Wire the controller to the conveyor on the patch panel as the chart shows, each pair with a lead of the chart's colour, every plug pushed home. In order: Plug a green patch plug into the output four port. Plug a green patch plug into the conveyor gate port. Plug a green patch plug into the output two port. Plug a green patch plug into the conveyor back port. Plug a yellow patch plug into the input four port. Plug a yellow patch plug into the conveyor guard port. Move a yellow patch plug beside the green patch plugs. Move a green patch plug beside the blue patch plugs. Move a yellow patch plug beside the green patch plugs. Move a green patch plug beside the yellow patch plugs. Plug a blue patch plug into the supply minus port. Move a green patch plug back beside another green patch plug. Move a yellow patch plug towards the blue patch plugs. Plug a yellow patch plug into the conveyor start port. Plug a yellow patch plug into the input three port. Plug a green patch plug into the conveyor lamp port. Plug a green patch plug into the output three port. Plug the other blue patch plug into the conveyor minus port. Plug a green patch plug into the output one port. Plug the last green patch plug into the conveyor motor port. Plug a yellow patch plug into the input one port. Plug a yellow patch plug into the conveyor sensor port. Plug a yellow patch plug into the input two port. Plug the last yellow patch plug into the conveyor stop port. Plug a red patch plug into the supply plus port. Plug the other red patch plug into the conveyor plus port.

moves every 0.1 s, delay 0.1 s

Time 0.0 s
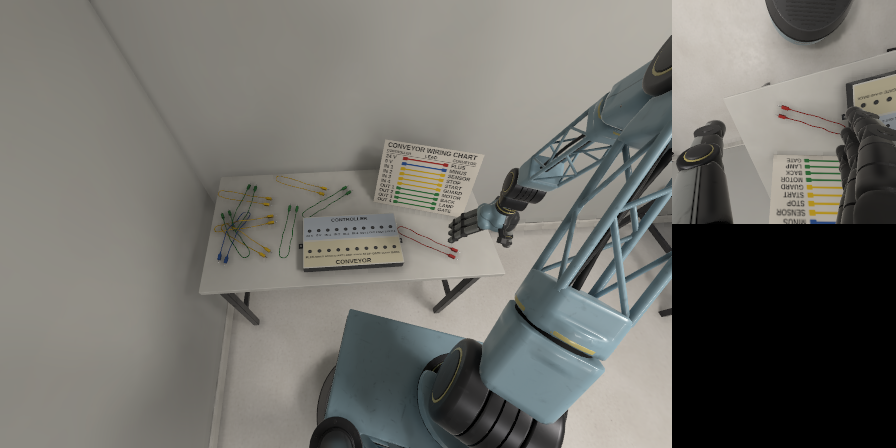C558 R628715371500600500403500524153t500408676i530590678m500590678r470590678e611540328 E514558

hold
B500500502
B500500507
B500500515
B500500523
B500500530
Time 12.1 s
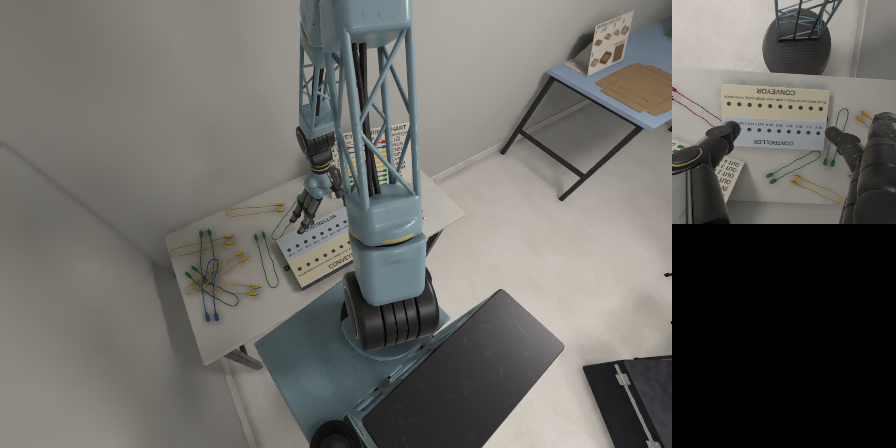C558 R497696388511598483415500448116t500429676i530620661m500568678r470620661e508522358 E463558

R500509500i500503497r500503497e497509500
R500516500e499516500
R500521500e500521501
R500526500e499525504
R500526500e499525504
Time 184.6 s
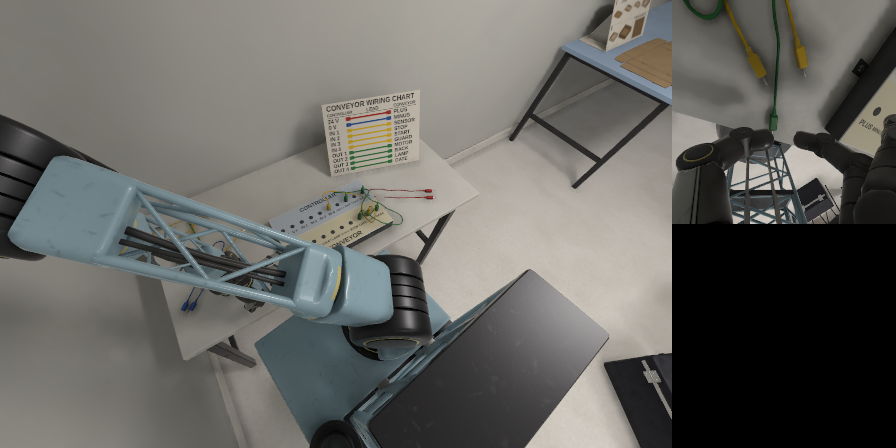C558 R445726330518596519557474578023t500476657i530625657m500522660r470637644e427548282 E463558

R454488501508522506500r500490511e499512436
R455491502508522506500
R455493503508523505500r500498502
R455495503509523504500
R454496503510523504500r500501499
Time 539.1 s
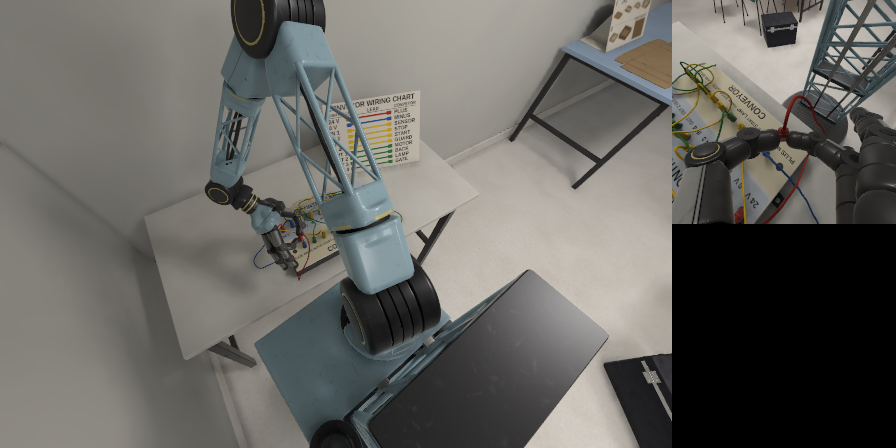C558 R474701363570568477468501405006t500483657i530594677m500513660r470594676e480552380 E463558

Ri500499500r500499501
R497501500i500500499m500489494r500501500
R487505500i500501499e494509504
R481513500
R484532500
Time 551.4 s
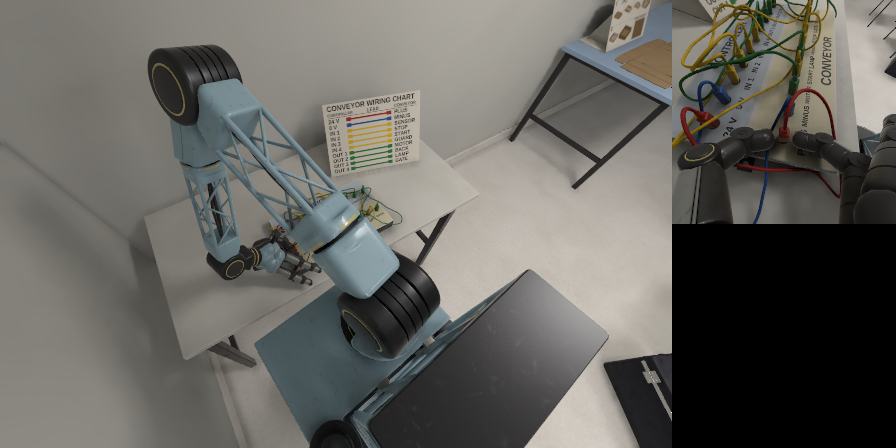C558 R466729367556568547564500423021t500476658i530624657m500520660r470625656e444572366 E463558

R497483497
R495467495t500498500e513470491
R493452493t500499500e520456486
R492443492t500497499m500503500e526449481
R492440493t500495499m500506500e529447478
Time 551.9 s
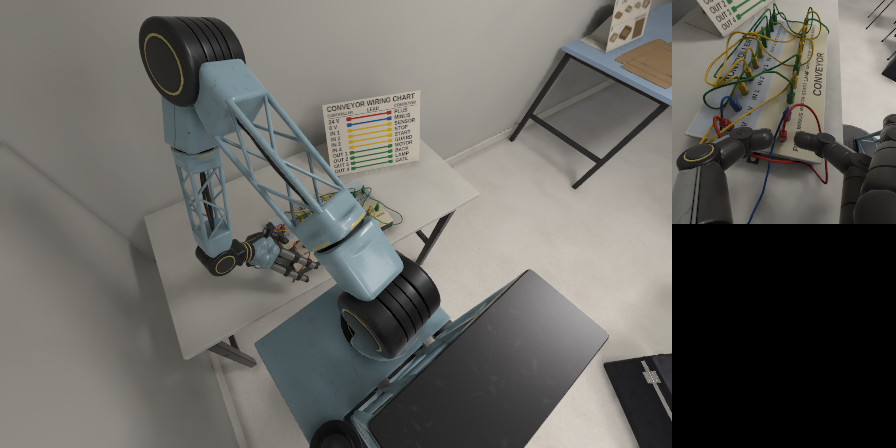C558 R463710364555569547565500424025t500475659i530624657m500523660r470625657e452554360 E463558

R495440496t500491500m500509500e533448476
R498440499t500489501m500511501e536449474
R504442504500501500500t500488506m500511506e542451474
R511446511t500488511m500512511e547453476
R522457520499501501500t500489514m500510514
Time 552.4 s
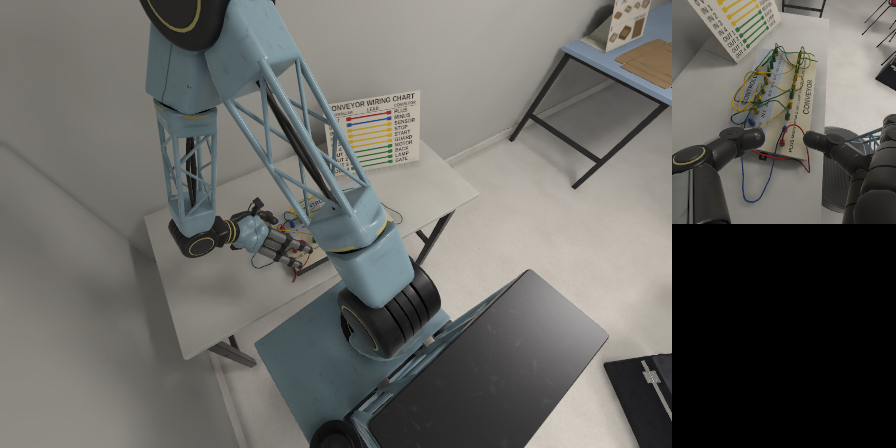C558 R463680365555569547565500424055t500461663i530624657m500538666r470625657e473528347 E463558

R533474531498500501500t500489513m500511512
R540488539498500502500t500490508m500510507
R543496542498501503500t500493504m500507503
R543499542498500503500t500496500
R544500542498500503500
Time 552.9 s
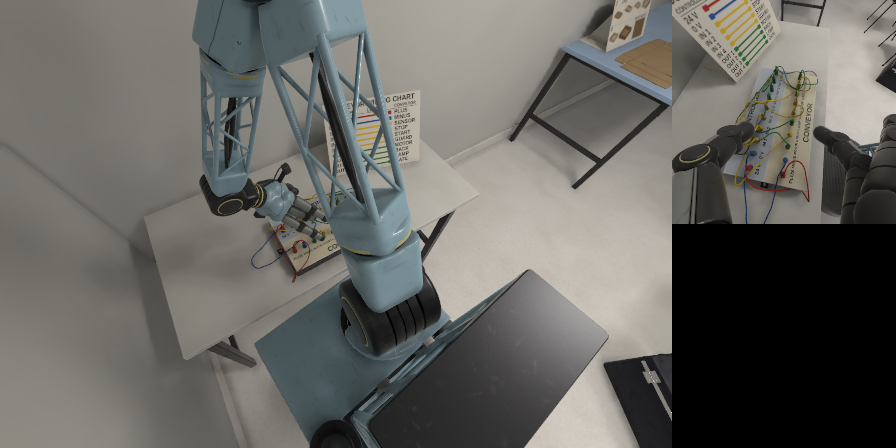C558 R483673384552573544564500423083t500446677i530624657m500552678r470625657e494517344 E463558

R540500538498500503500e532493503
R531499530499500503500t500499500
R520499520
R508499509
R501500502500500500500
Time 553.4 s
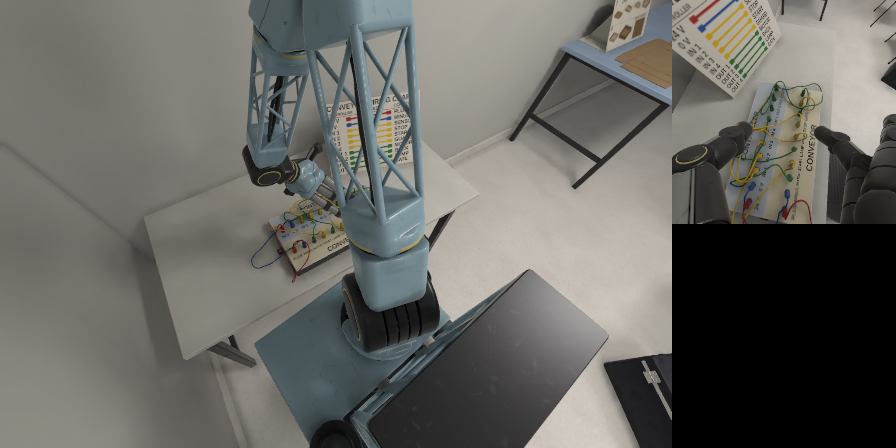C558 R497673397549576542564501423084t500445676i530624657m500552678r470625657e504515345 E463558

hold
hold
hold
hold
hold
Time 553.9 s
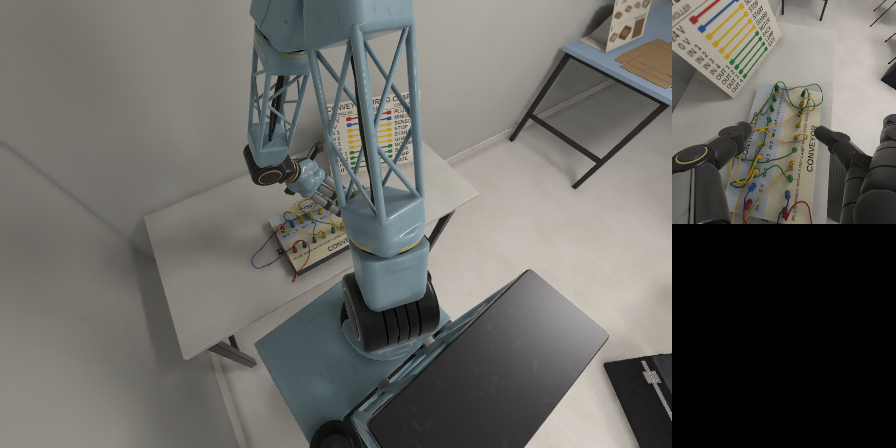C558 R496673397549576542564500423085t500444676i530624657m500552678r470625657e504515345 E463558

hold
hold
hold
hold
hold
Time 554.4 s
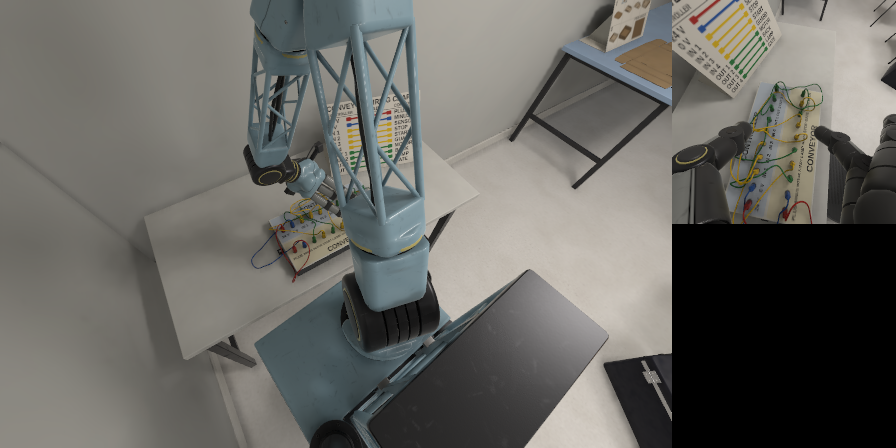C558 R496673397549576542564500423085t500444676i530624657m500552678r470625657e504515345 E463558

done
